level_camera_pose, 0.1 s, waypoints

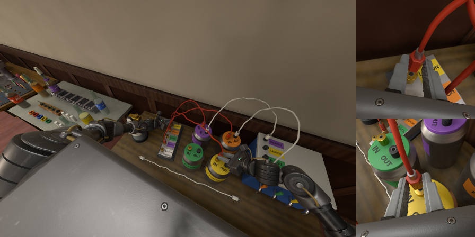R 234 613 248, -49 66 57, 76 0 65, 21. L -64 767 606, 66 50 56, 65 -1 -76, 21. Base. Camera 1611, 0 77 64, 100 0 0
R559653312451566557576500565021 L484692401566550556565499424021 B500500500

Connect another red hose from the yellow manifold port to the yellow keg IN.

R559658312451566558576500565000 L484695401566550556565499424000
